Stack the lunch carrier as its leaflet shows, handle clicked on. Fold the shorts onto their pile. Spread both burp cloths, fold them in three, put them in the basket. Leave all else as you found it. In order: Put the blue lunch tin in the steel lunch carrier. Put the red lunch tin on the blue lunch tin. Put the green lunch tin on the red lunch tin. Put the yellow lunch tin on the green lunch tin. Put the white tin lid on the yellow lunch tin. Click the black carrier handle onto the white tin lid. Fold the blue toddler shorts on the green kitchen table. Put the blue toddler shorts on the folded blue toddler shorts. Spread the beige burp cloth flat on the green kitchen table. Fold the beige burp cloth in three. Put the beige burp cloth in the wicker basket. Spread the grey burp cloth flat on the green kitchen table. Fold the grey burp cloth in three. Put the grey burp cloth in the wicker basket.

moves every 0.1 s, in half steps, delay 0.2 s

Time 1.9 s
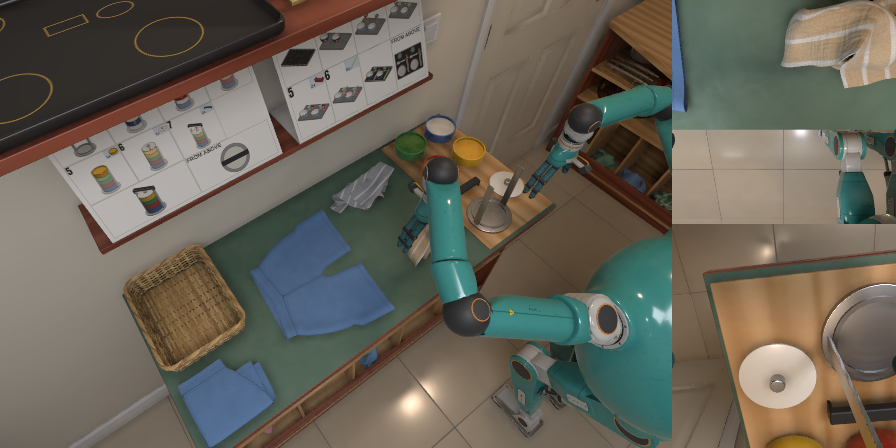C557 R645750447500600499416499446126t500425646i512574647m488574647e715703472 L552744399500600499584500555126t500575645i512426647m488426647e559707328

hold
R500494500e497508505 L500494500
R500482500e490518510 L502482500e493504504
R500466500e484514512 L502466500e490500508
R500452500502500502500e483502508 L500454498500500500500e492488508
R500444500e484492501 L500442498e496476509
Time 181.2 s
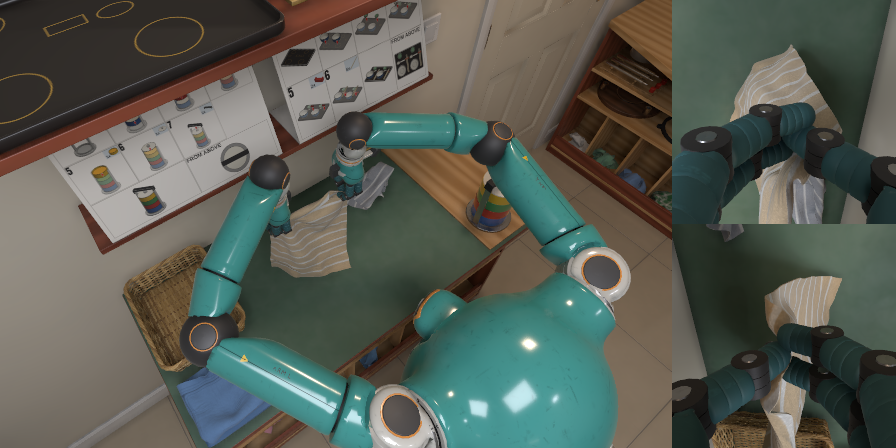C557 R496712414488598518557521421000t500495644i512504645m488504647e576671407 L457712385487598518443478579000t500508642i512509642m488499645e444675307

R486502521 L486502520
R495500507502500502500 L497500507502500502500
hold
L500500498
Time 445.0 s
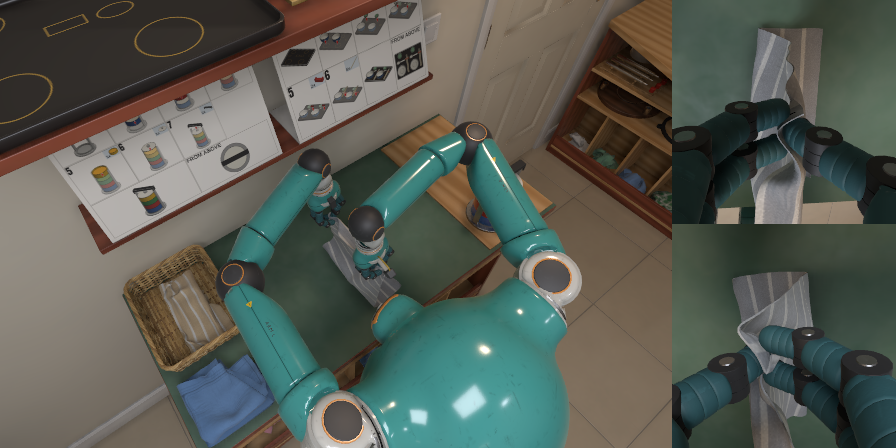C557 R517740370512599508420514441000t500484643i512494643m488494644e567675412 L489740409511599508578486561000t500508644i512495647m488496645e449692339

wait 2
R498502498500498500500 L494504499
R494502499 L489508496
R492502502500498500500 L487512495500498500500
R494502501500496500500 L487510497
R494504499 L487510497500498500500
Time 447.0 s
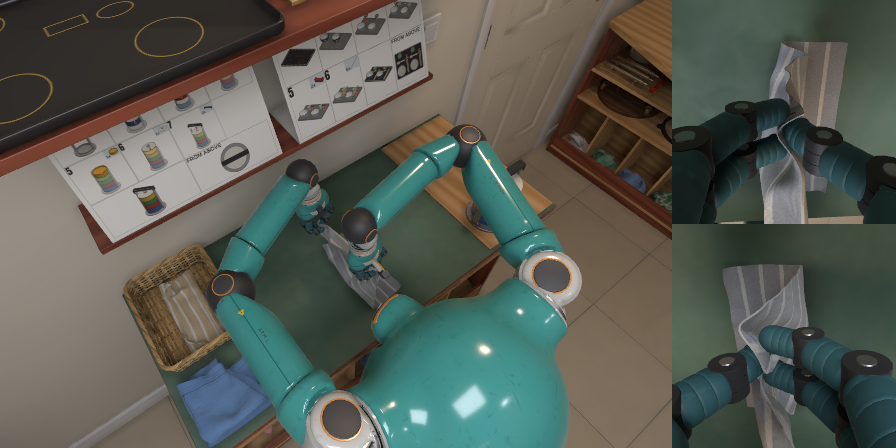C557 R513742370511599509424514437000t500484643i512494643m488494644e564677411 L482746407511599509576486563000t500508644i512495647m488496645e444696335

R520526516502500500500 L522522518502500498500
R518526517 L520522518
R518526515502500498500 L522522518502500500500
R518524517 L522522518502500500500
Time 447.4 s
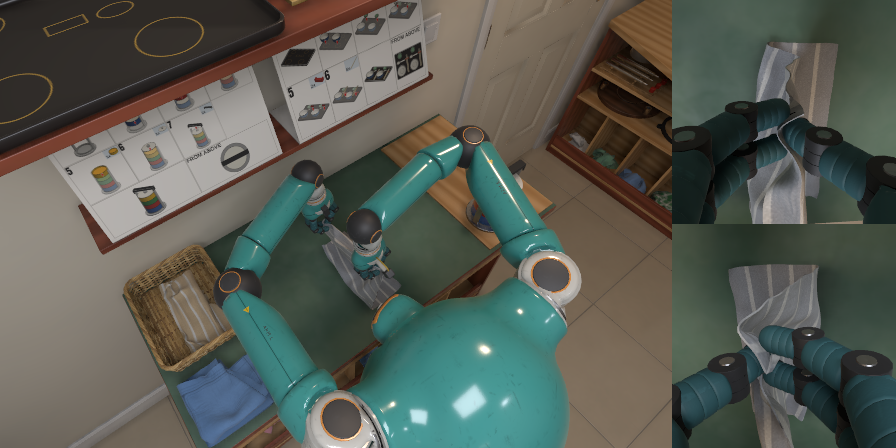C557 R517747373511599510424515437000t500484643i512494643m488494644e568679413 L486750410512599509576485563000t500508644i512495647m488496645e448698338

R520524516 L520522518502500498500
R520526516502500498500 L520522518
R518526515 L520522516
R518524515 L522522516502500500500
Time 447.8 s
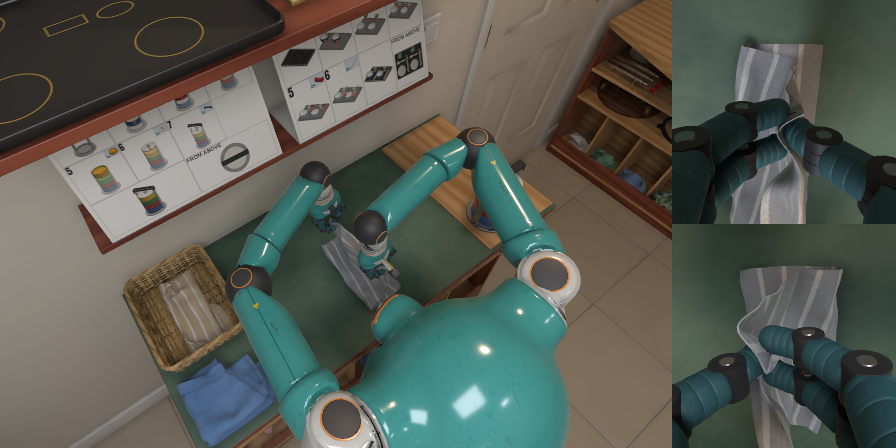C557 R521752377513599510424517437000t500484643i512494643m488494644e572683415 L491755414513599510576484563000t500508644i512495647m488496645e452701341

R518526517502500500500 L520522518503500497500
R518526517 L520520518
R518524515502500498500 L520520518
R518524515 L522522518
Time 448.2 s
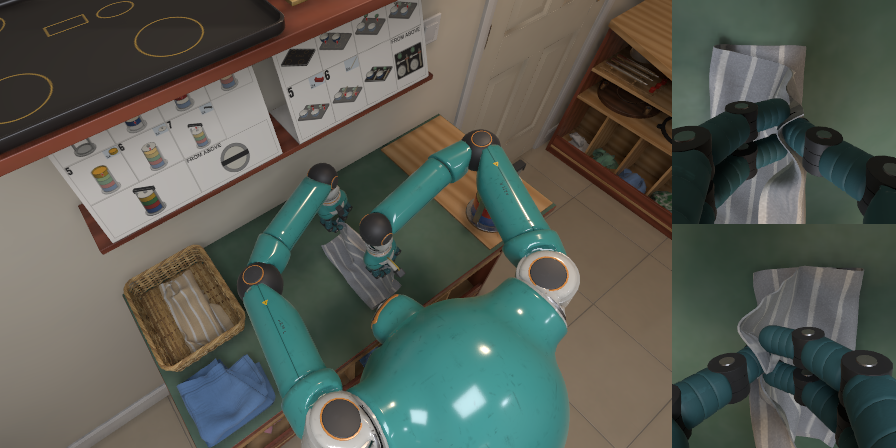C557 R525758380513598511424518437000t500484643i512494643m488494644e576686416 L496760418514598511576482563000t500508644i512495647m488496645e457703343

R520526514 L522522518502500498500e523504511
R520526516502500498500e517506504 L520522516
R518524517 L520522516
R516524515 L520520518502500500500
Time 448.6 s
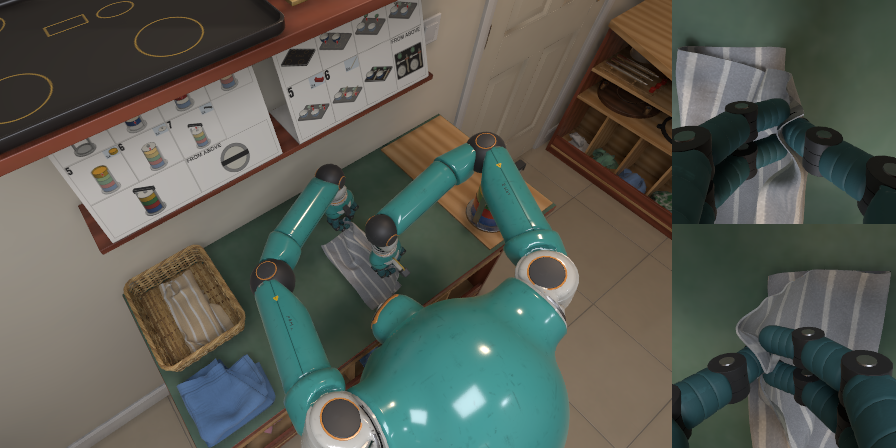C557 R529764384515598512424520437000t500484643i512494643m488494644e580688417 L500765422515598512576481562000t500508644i512495647m488496645e463705346

R518526515 L520522516
R518522515502500500500 L520520514502498498500
R510512508 L512512510
hold
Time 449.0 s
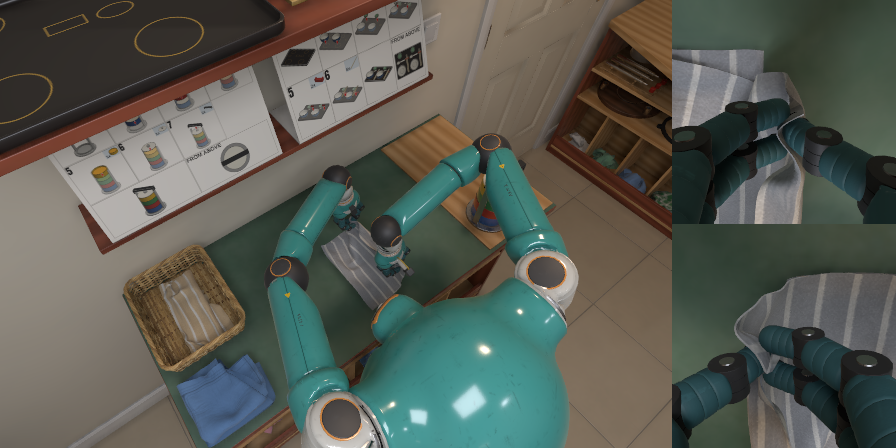C557 R533769387516598513425520438000t500484643i512494643m488494644e584690418 L505769425516598513575480563000t500508644i512495647m488496645e470707348

R500500500
hold
hold
L505502503500502500500
L512506508
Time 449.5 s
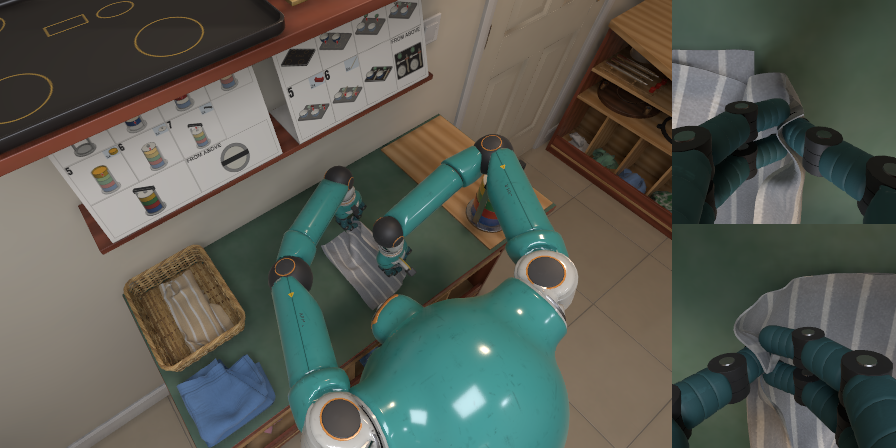C557 R533769387516598513425521438000t500484643i512494643m488494644e584691418 L505770426516598513575479563000t500508644i512495647m488496645e471707348

L516506509
L516506509
L514508509
L514508509500502500500
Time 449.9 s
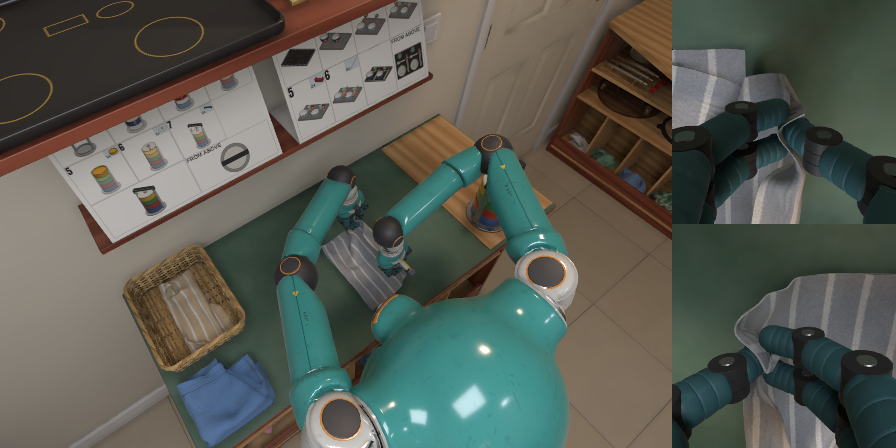C557 R533769387516598513425521438000t500484643i512494643m488494644e584691418 L508771427516598513576479562000t500508644i512495647m488496645e475707349

L514506509
L514506507
L507504505
hold
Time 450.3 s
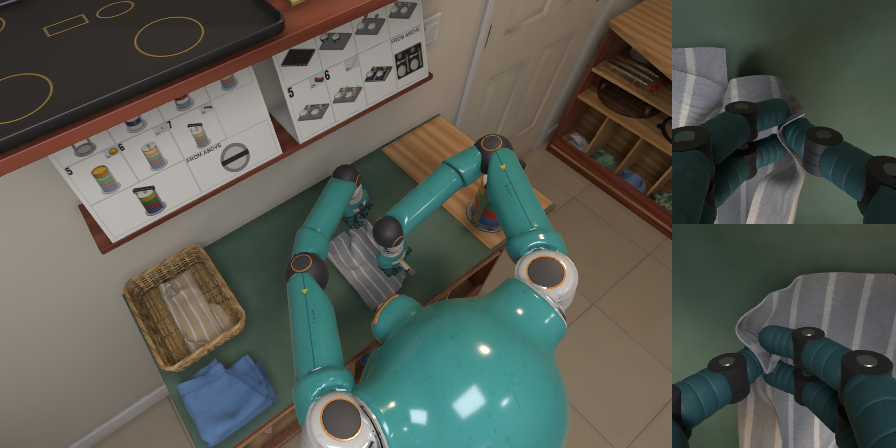C557 R533769387516598513425521438000t500484643i512494643m488494644e584691418 L511772429516598513576479561000t500508644i512495647m488496645e481707351

hold
L500500500
R500502500 L500502500
R497510497 L498510498
R492518493 L495518497
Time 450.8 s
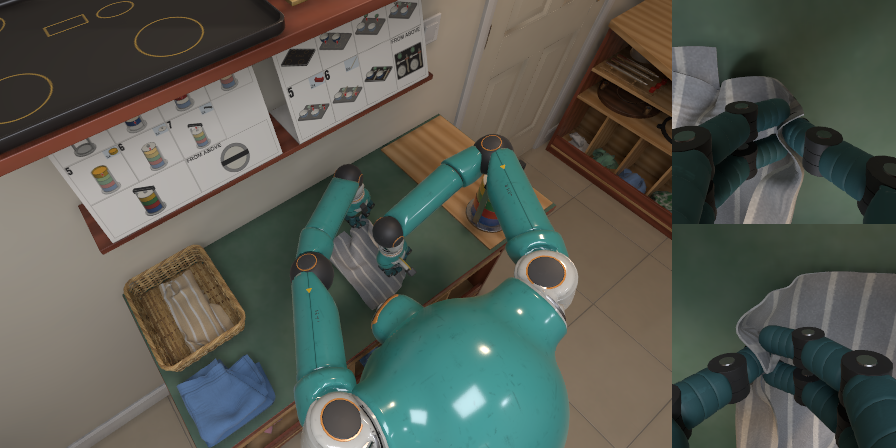C557 R533769387516598513425521438000t500484643i512494643m488494644e584691418 L511773430516598513576479561000t500508644i512495647m488496645e482707351

R490520494 L492522493
R490518494 L490522492
R490518492 L488518492
R490518490 L486516491
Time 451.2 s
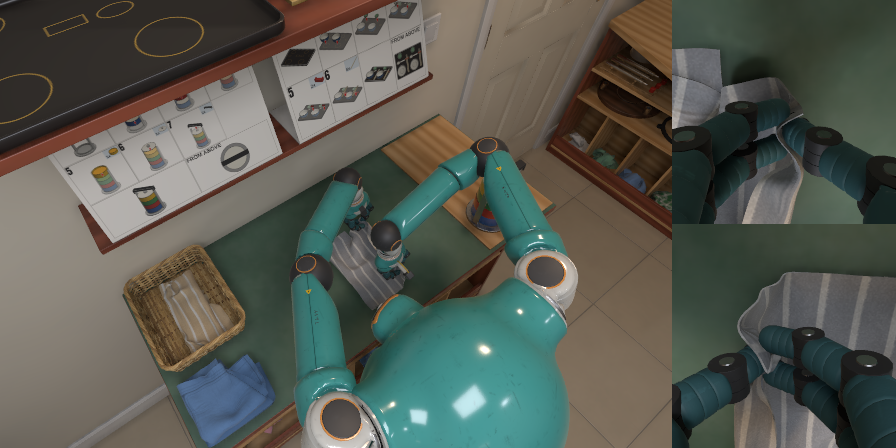C557 R532773386516598513425521438000t500484643i512494643m488494644e582694418 L510776429516598513576479561000t500508644i512495647m488496645e480710350

R488516490498500500500 L485514489500500502500
R486516491 L483512487
R487514488 L483510487498500500500
R487514488500500502500 L480510486
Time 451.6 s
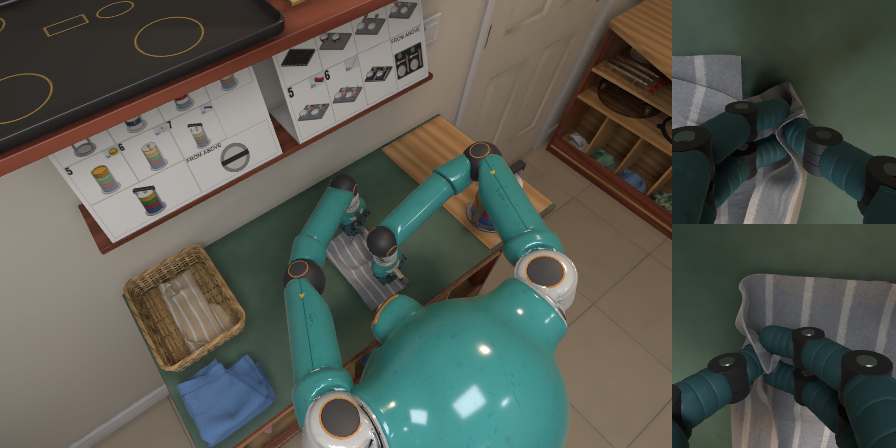C557 R529777384516598512425520437000t500484643i512494643m488494644e578697417 L507780426516598513576480561000t500508644i512495647m488496645e475712348

R487514488 L483508487
R487514488498500500500 L483508487500500502500
R485512489 L482508485498500502500
R485512487498500502500 L480506486
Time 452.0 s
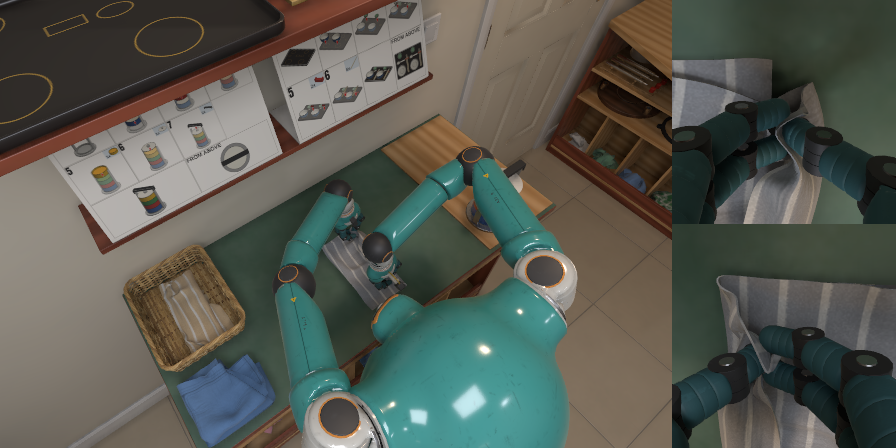C557 R527780382515598513424520438000t500484643i512494643m488494644e575700416 L503782424515598512576480562000t500508644i512495647m488496645e470714346

R485510487 L483504487e476496493
R483510487 L482504485
R483508487 L480502486498500502500
R485508487498500502500 L480502486
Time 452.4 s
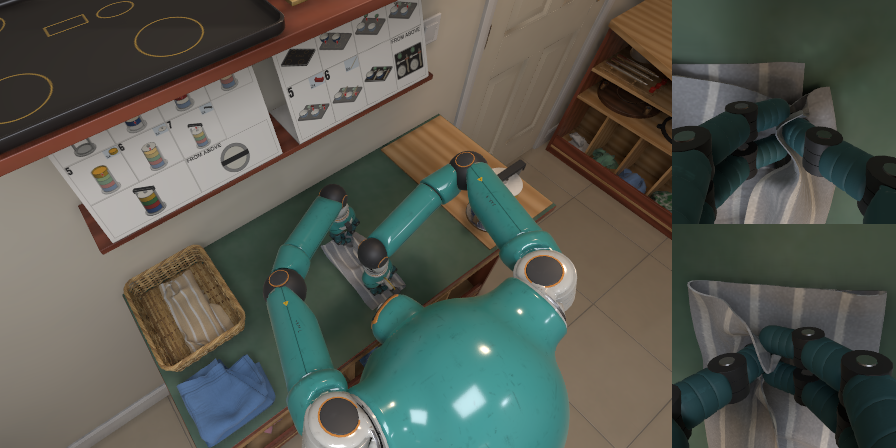C557 R523782379514598512424518437000t500484643i512494643m488494644e571702415 L499783420514598512577482562000t500508644i512495647m488496645e464714344

R492504492 L490502492
hold
R500500500
hold
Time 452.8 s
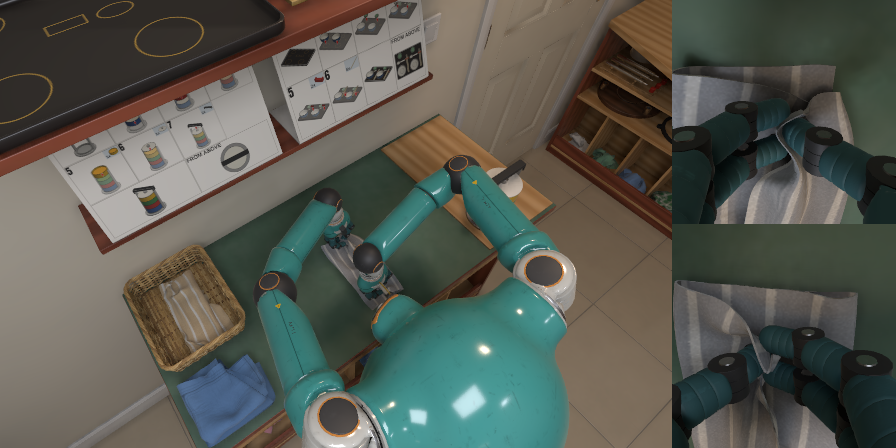C557 R521784377513599511424517437000t500484643i512494643m488494644e569703414 L496784418513598511577483562000t500508644i512495647m488496645e462714343

hold
R498500498502500498500 L495500495
R495500495 L488500490502500498500
R492500493502502498500 L485500489
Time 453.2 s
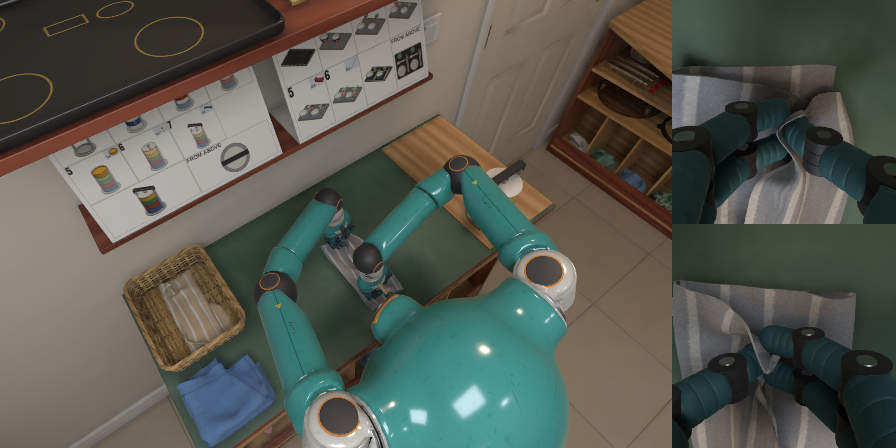C557 R520784377514598511424518437000t500484643i512494643m488494644e568703414 L496784418513598511577483562000t500508644i512495647m488496645e461714343

R493500495502502498500 L485500489502500498500
R493500495502502498500 L486500491503502497500
R495500495502502498500 L486500491
R495500497 L493500495502500498500
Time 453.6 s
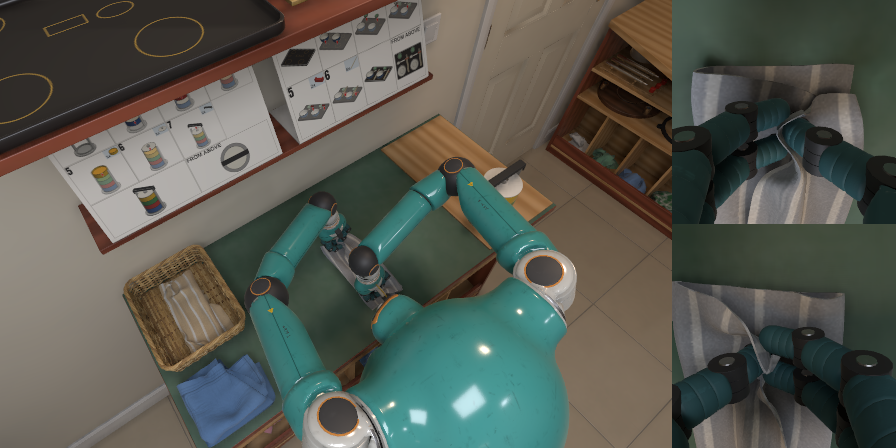C557 R519784376516598512424520438000t500484643i512494643m488494644e565704413 L493784415515598513577480561000t500508644i512495647m488496645e456715340

hold
R500500500
hold
Ri500484490m500484490 Li500523486m500519489
R500498500500500502500t500516493i500494495m500494495 L500498498498500502500t500483490i500513492m500510494
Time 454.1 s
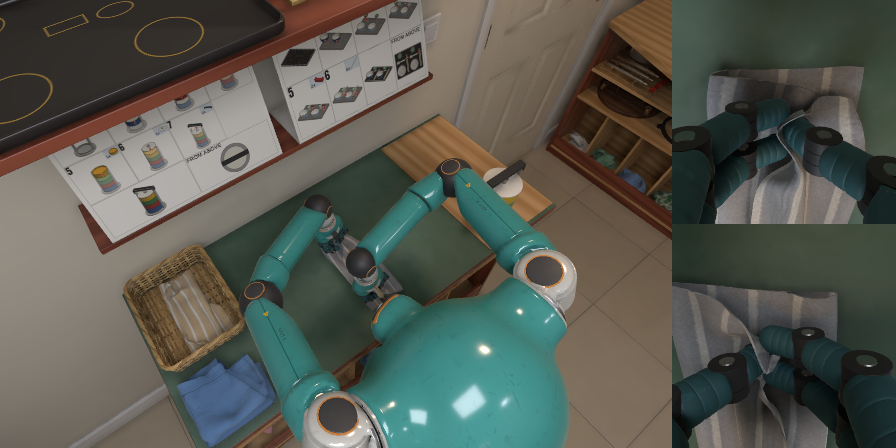C557 R518784375516598513424521439000t500484643i512494643m488494644e564704412 L492784415516598513576479561000t500508644i512495647m488496645e455716339

R500498500498500502500t500501500i500516502m500516502 L500498498497500503500t500504498i500493498m500492499
R498498500497500503500t500489503i500531503m500531503 L500498500497500503500t500519501i500480500m500479501
R498500498497500505500t500486503i500532503m500532503 L498498500497500505500t500522502i500477500m500477502
R500498498497500505500m500524502 L498498498497500505500t500520502m500481502
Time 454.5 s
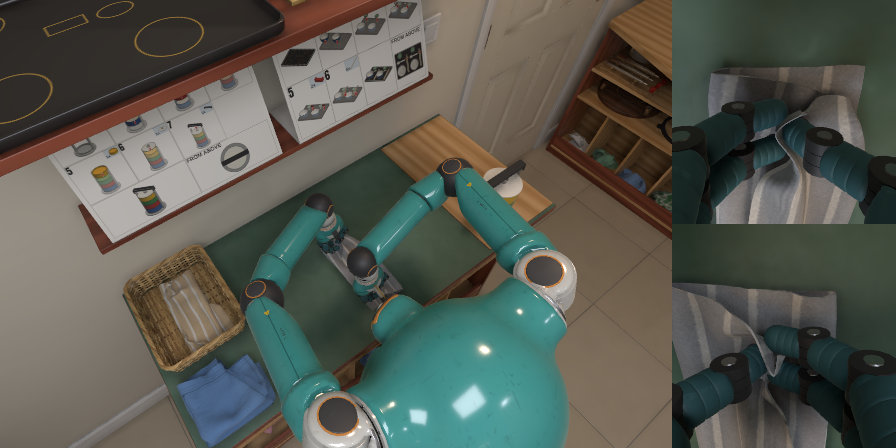C557 R518783375515598511423519439004t500484643i512506645m488506645e565704413 L492783415515598512577481561004t500511643i512490645m488490644e456715339

R500498500497500503500t500494501i500510501m500510500 L498498498497500505500t500508501i500491501m500491501
R498498498497500503500 L498500498497500505500i500498500m500497500
R495498497497500505500 L497500497497500503500
R493500495497500505500 L492500493497500503500t500499500i500501500
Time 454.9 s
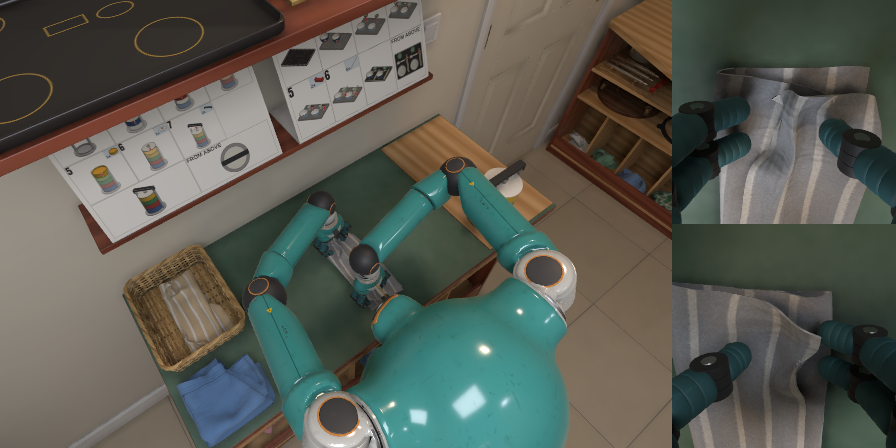C557 R518783375512599509423515438039t500472646i512528647m488528647e567704413 L491783414511599509577485562040t500529645i512472647m488472646e457714341

R490500492 L488498492497500503500m500501500
R488500490497500503500 L486500491497500503500
R488500490 L485500489498500502500
R490502492497500503500 L485500489499500504500
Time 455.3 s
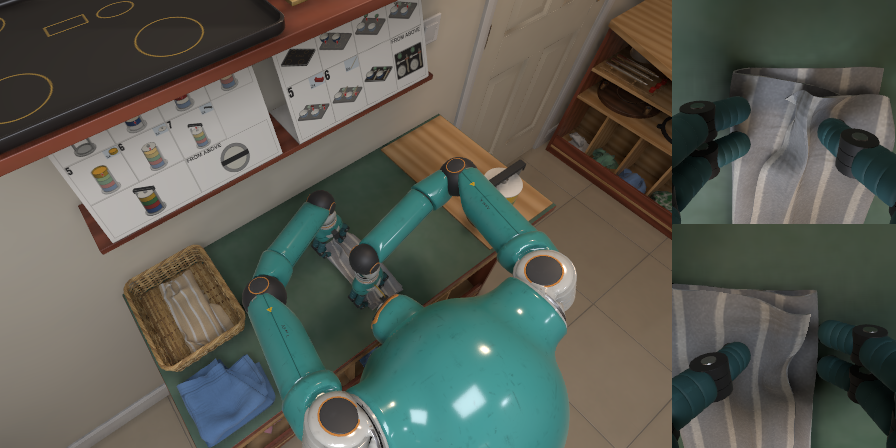C557 R516783373509599507423511438039t500471646i512528647m488527646e567704413 L489783413509599507578489562039t500529645i512473646m488473646e456714340

R490502492497500505500 L485500489497500505500
R488500492 L488500490497500503500
R488500490498500502500 L488500490497500503500
R488498492497500505500e494496499 L488500490
